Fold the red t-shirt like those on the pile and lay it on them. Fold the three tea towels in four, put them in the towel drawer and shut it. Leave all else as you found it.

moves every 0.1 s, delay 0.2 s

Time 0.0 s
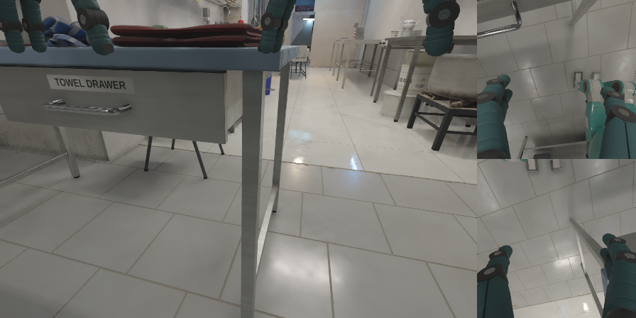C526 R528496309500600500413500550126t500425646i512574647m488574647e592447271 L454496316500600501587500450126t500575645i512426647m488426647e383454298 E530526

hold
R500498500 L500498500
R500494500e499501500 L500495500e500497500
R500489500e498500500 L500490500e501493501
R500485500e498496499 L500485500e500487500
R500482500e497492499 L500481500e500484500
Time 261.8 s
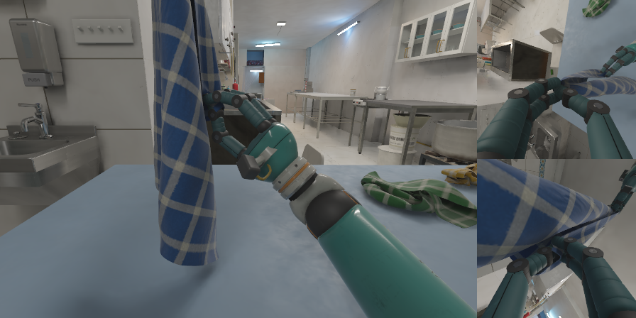C517 R493504337431439540552420470000t500497645i512501646m488504647e548543240 L481437334527565571511571430000t500505644i512498646m488501645e408439267 E500517

hold
hold
hold
hold
Re507500501
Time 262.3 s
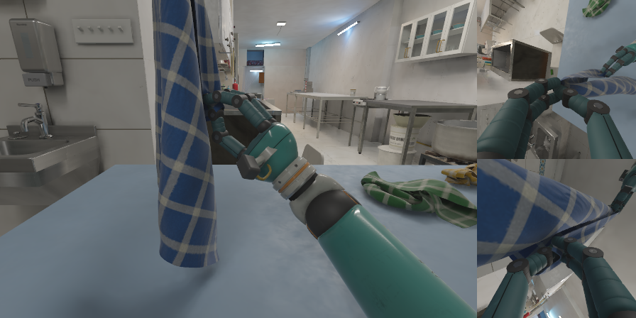C517 R493504337431439540552420470000t500497645i512501646m488504647e548543240 L481437334527565571511571430000t500505644i512498646m488501645e408439267 E500517

R500499499e517501503
Re522500505
Re522499506
Re521498507
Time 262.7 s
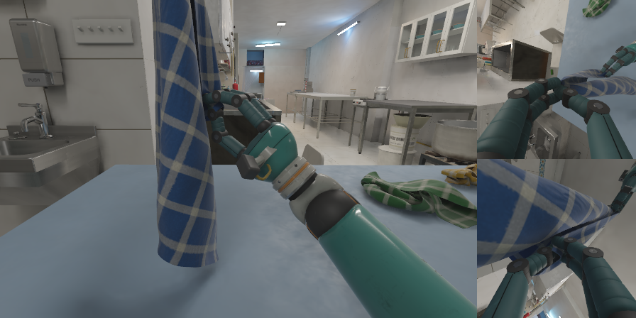C517 R493504337431439540552420469000t500497645i512501646m488504647e551543241 L481437334528565571511571430000t500505644i512498646m488501645e408439266 E500517

R499500500e520497507
Re519496508
R500499499501500501500e518495508
R504498497500502503500e510500499 L499501498
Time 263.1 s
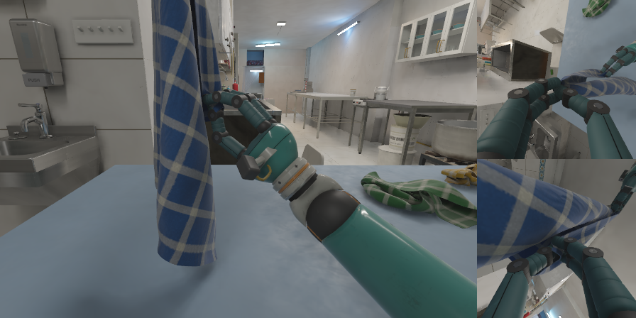C517 R493505337431440540552420470000t500497645i512501646m488504647e561542243 L481437334527565571511571430000t500505644i512498646m488501645e408440267 E500517

R510496494499505507500e498508487 L497502495
R514494492500507509500 L496503492
R515494492500508510500 L496504492
R516493492498506510500 L497503493
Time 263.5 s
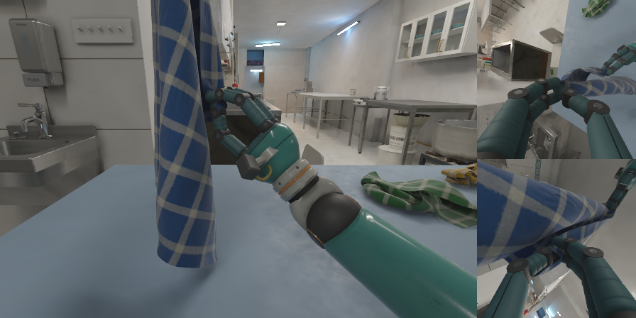C517 R495504336436436543555423468000t500497645i512501646m488504647e565543242 L481437333527565571511571431000t500505644i512498646m488501645e407440266 E500517

R516492492497503509500 L496503494
R517491491497502509500 L496503493
R517491491496502509500 L497504493
R517490492495501508500 L496504493
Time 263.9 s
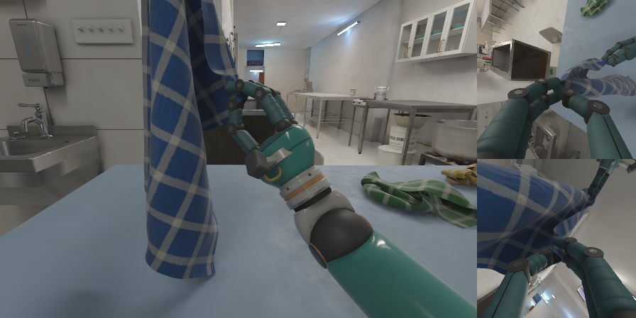C517 R503500333449430549562430465000t500497645i512501646m488504647e561548234 L479439330527565571511571431000t500505644i512498646m488501645e404441265 E500517

R517488492494499506500 L496504493
R517486491493497505500 L497503493
R518487491492497505500 L497503492
R518485492492497504500t500523485 L496503493
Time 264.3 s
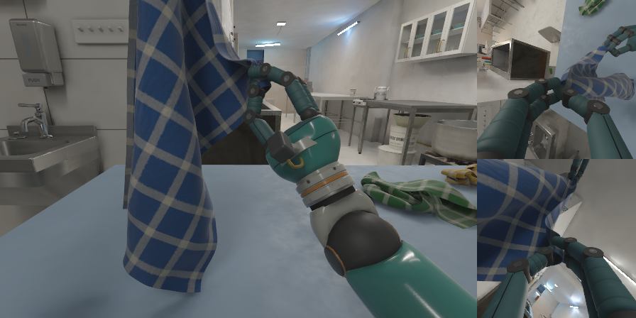C517 R510496329457428555570435469000t500498645i512501646m488503647e562551227 L477441327527565571511571431000t500505644i512498646m488501645e402442263 E500517

R518483492491496502500 L496504493
R518482491489495501500 L497504493
R518482491489495500500 L497503493
R516481491489495498500 L496503493
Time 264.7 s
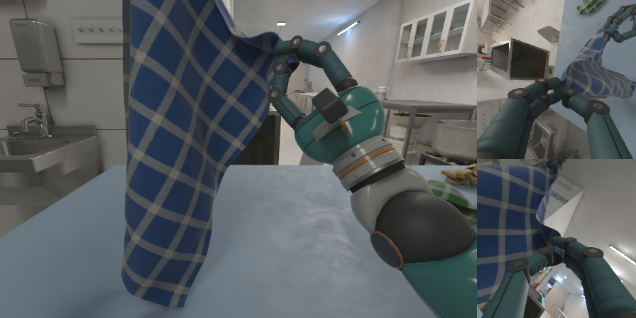C517 R518489326458434562574436482000t500498645i512501646m488503647e571552223 L476442323527565571511571431000t500505644i512498646m488501645e399442262 E500517

R514479491488496496500 L496504493
R514478491487496495500 L497503493
R514478491486495495500 L497503493
R512480492487496494500 L497503494
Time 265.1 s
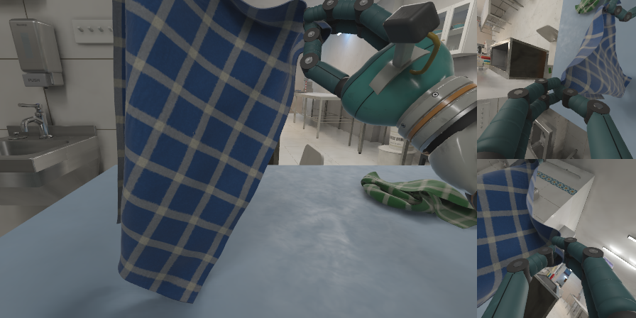C517 R525481322451447570573432499000t500498644i512501646m488503647e589547224 L474444320527565571511571431000t500505644i512498646m488501645e396443260 E500517

R508483493489497493500 L497503495
R506485494490498493500 L497503496
R505486495490498493500 L497502496
R505485495489498493500e533453512 L498502495e496497495
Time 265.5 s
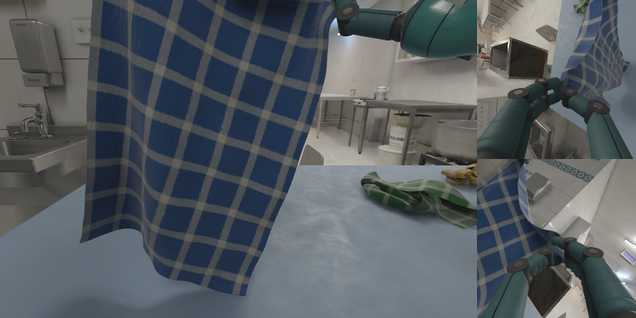C517 R530473318443467575566427517000t500499644i512501646m488503647e610533231 L473445317527565571511571431000t500505644i512498646m488501645e394444259 E500517

R506485494489498493500e532449510 L498502495
R505486494490499492500e528447508 L498502495
R504487495489500490500e522445508 L497503495
R503485495489500490500e518443506 L497501495
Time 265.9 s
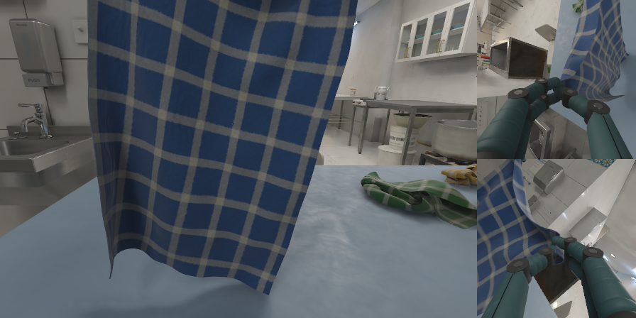C517 R533467316438485577557424531000t500499644i512501647m488503647e624513236 L472446315527565571511571431000t500505644i512498646m488501645e392443257 E500517

R503486495489500490500e514443503 L497502495
R503487495489500489500e509447502 L498503495
R503486495489500489500 L498502495
R502488496489501490500 L497502496
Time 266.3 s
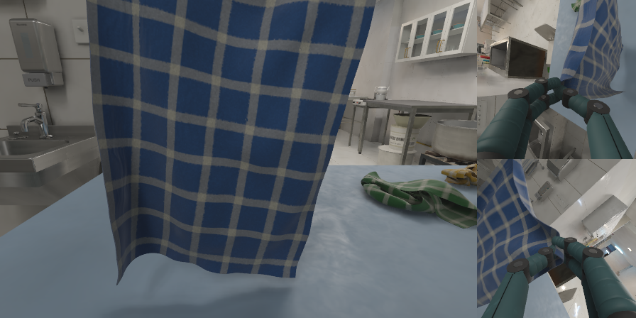C517 R535461314438507578546423544000t500499644i512501647m488503647e632489238 L471447313527565571511571430000t500505644i512498646m488501645e391444256 E500517

R501490496490501491500 L497503497499500499500
R501490497491501491500 L498502497
R501490497492502491500 L499501497500501498500
R501490497492502491500 L499501496
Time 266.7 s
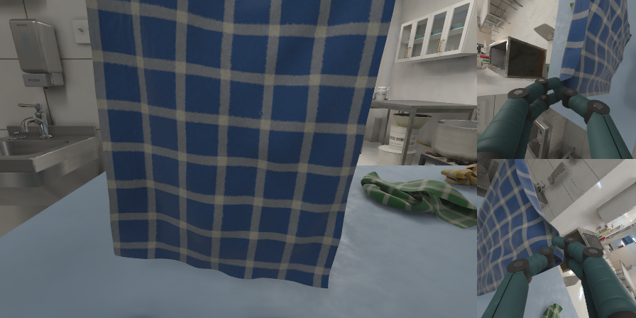C517 R536456311441528576535424555000t500499644i512501647m488503647e633471240 L470448311528565570511571430000t500505644i512498646m488501645e389444254 E500517

R500491496491502491500 L498502496500500498500
R500491496491502491500 L498502497
R500491497492501491500 L498502497500501499500
R501493498494501493500 L498501498500501499500
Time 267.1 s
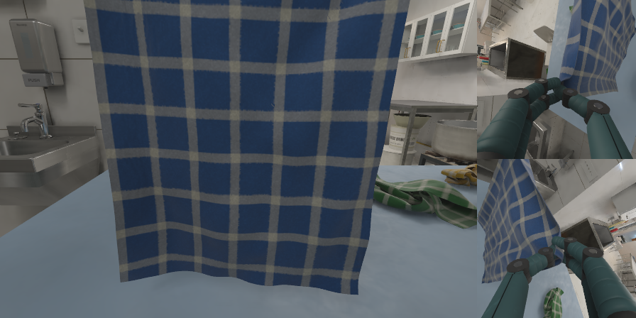C517 R536452309448546572526428564000t500499644i512501647m488503647e628462245 L469449310530565570512571430000t500505644i512498646m488501645e387445253 E500517

L499500499
hold
hold
hold
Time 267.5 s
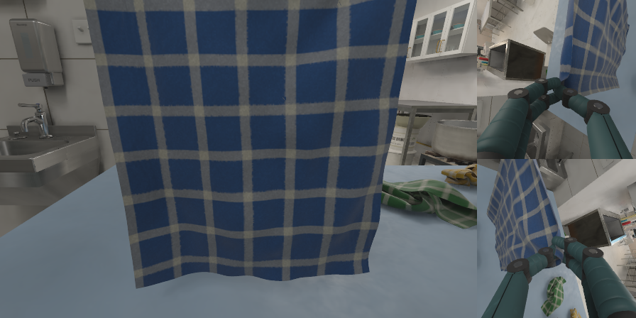C517 R537450308454557568520432570000t500499644i512501647m488503647e624457250 L469450309531564570512570430000t500505644i512498646m488501645e386446251 E500517

hold
R500499501
R500499501
L500499500
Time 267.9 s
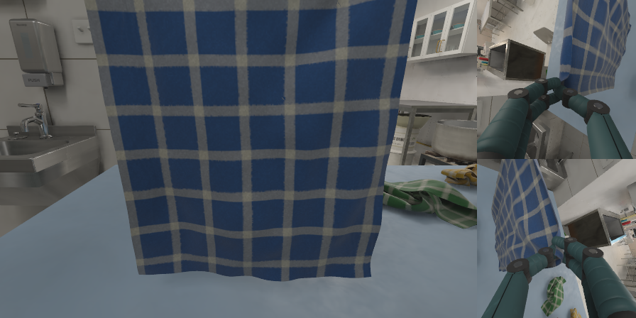C517 R537450308454556568521432570000t500499644i512501647m488503647e624457250 L469450309531564570512570430000t500505644i512498646m488501645e386446251 E500517

hold
hold
hold
hold
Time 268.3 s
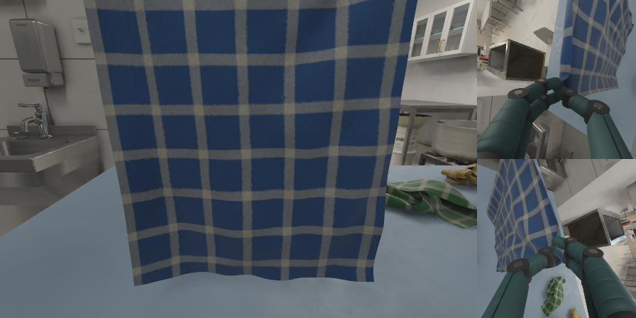C517 R537450308454556569521432570000t500499644i512501647m488503647e624457250 L469449309531564570512570430000t500505644i512498646m488501645e386446251 E500517

hold
hold
hold
hold
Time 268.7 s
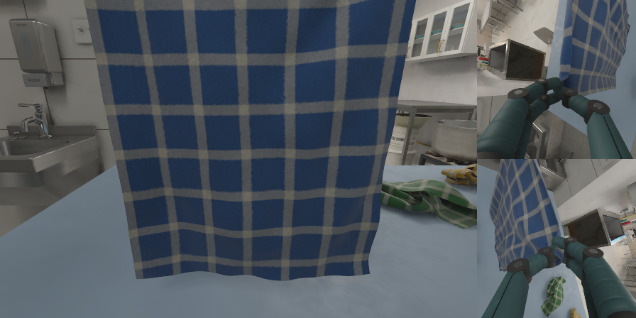C517 R537450308454556569521432570000t500499644i512501647m488503647e624457250 L469449309531564570512570430000t500505644i512498646m488501645e386446251 E500517

hold
hold
hold
hold
hold
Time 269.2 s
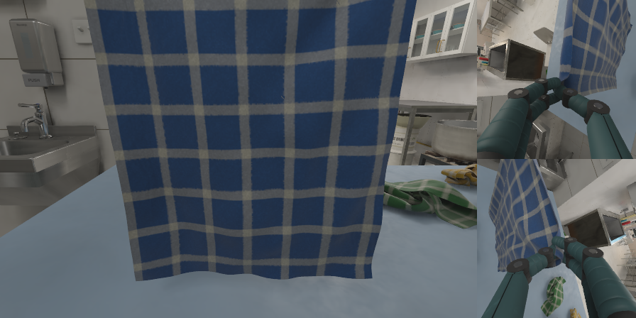C517 R537450308454556569521432570000t500499644i512501647m488503647e624457250 L469449309531564570512570430000t500505644i512498646m488501645e386446251 E500517

R500502490497499500500 L500503490497500500500
R500505480493498500500 L499505480493501500500
R501506476492498499500 L499505476492502500500
R500506476492498499500 L500506476492501500500
R500506477492498499500 L500506477492501500500
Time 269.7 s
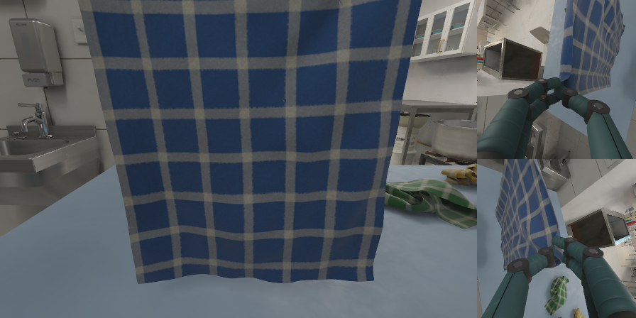C517 R536451304453559565520435574000t500499644i512501647m488503647e625456248 L469451305532568567512567427000t500505644i512498646m488501645e385445250 E500517

R500506478492498499500 L500506477492501501500
R500507477492498500500 L500506477491501501500
R500507479493498500500 L499506480492502500500
R500508496 L500508495
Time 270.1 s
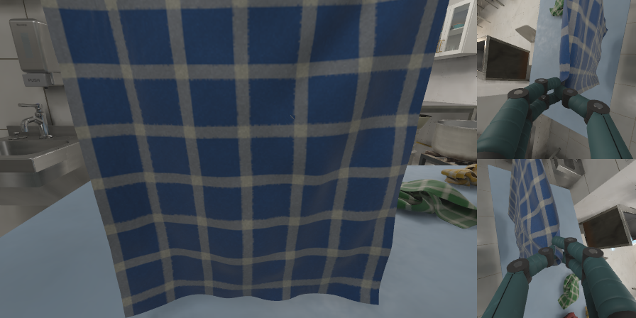C517 R536454294452567556517444581000t500499644i512502647m488503647e626455246 L469453294532575558510558419000t500505644i512497646m488500645e384444249 E500517

R500509513 L500510512500500500500
R500511521501501500500 L500511521501499500500
R500510522502501500500 L500510522502499500500
R500509520502501500500 L500510521502500500500
